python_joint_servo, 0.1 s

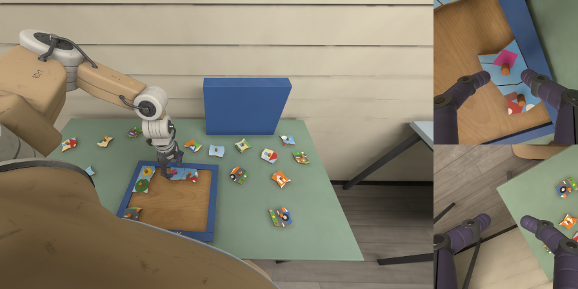R joints 144 40 -125 124 -71 33 77, 320 -289 326, 0 0 -100, 0 100 0, 33, tips 0 -25 146, 0 25 146. L joints 90 56 -123 118 -59 -16 -29, 284 355 51, 0 0 -100, 100 7 0, 34, tips 0 26 146, 0 -26 147. Torso joints 506. Base. Head 31 52. Camera 85 40 629, 53 32 -78, 52 -85 0
right.servo_j([2.519, 0.706, -2.173, 2.167, -1.240, 0.584, 1.348])
right.gripper.move(0.033)
right.move_thumb(0.000, -0.025, 0.146)
right.move_index(0.000, 0.025, 0.146)
left.servo_j([1.572, 0.984, -2.150, 2.062, -1.032, -0.282, -0.501])
left.gripper.move(0.034)
left.move_thumb(0.000, 0.026, 0.146)
left.move_index(0.000, -0.026, 0.147)
torso.move(0.506)
base.move(0.000, 0.000, 0.000)
head.move(0.549, 0.899)

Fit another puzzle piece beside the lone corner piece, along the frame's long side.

right.servo_j([2.518, 0.706, -2.174, 2.165, -1.240, 0.584, 1.346])
right.gripper.move(0.034)
right.move_index(0.000, 0.025, 0.147)
left.servo_j([1.613, 0.889, -2.102, 2.067, -1.108, -0.227, -0.356])
left.gripper.move(0.035)
left.move_thumb(0.000, 0.025, 0.146)
left.move_index(0.000, -0.025, 0.147)
head.move(0.548, 0.899)
